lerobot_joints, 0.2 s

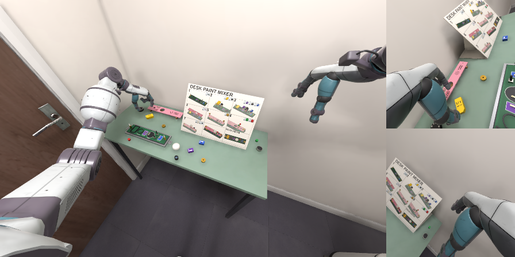R joints 78 67 -35 128 -116 92 -132, 616 -318 371, 0 0 -100, 100 0 0, 119, tips 21 -14 152, 30 130 154, 6 130 155. L joints 62 32 -3 71 58 -90 -51, 821 435 110, -1 0 -100, -66 75 1, 42, tips 22 -14 153, 22 -99 154, 8 -54 93. Torso joints 484. Base. Head 9 48. Camera 192 13 646, 66 11 -74, 16 -99 0
{"right_j1.pos": 78.0, "right_j2.pos": 67.0, "right_j3.pos": -34.7, "right_j4.pos": 127.7, "right_j5.pos": -116.0, "right_j6.pos": 92.4, "right_j7.pos": -132.4, "right_grip.pos": 100, "right_thumb_x.pos": 21.3, "right_thumb_y.pos": -13.6, "right_thumb_z.pos": 151.9, "right_index_x.pos": 30.0, "right_index_y.pos": 129.6, "right_index_z.pos": 153.6, "right_middle_x.pos": 5.7, "right_middle_y.pos": 130.3, "right_middle_z.pos": 154.5, "left_j1.pos": 62.2, "left_j2.pos": 31.8, "left_j3.pos": -3.3, "left_j4.pos": 71.0, "left_j5.pos": 58.4, "left_j6.pos": -89.6, "left_j7.pos": -50.6, "left_grip.pos": 36, "left_thumb_x.pos": 21.7, "left_thumb_y.pos": -13.6, "left_thumb_z.pos": 153.1, "left_index_x.pos": 21.8, "left_index_y.pos": -98.9, "left_index_z.pos": 154.4, "left_middle_x.pos": 8.3, "left_middle_y.pos": -54.1, "left_middle_z.pos": 93.0, "t1.pos": 483.8, "forward.pos": 0.0, "left.pos": 0.0, "turn_left.pos": 0.0, "pan.pos": 9.0, "tilt.pos": 47.7}

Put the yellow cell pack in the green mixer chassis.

{"right_j1.pos": 78.0, "right_j2.pos": 67.1, "right_j3.pos": -34.7, "right_j4.pos": 127.8, "right_j5.pos": -115.9, "right_j6.pos": 92.4, "right_j7.pos": -132.4, "right_grip.pos": 100, "right_thumb_x.pos": 21.2, "right_thumb_y.pos": -13.5, "right_thumb_z.pos": 151.9, "right_index_x.pos": 30.0, "right_index_y.pos": 129.5, "right_index_z.pos": 153.6, "right_middle_x.pos": 5.7, "right_middle_y.pos": 130.2, "right_middle_z.pos": 154.5, "left_j1.pos": 63.6, "left_j2.pos": 31.7, "left_j3.pos": -4.2, "left_j4.pos": 64.5, "left_j5.pos": 59.6, "left_j6.pos": -88.0, "left_j7.pos": -58.0, "left_grip.pos": 34, "left_thumb_x.pos": 21.7, "left_thumb_y.pos": -16.0, "left_thumb_z.pos": 153.2, "left_index_x.pos": 21.8, "left_index_y.pos": -99.8, "left_index_z.pos": 154.4, "left_middle_x.pos": 8.3, "left_middle_y.pos": -54.1, "left_middle_z.pos": 93.3, "t1.pos": 483.8, "forward.pos": 0.1, "left.pos": 0.2, "turn_left.pos": 0.0, "pan.pos": 8.9, "tilt.pos": 47.7}
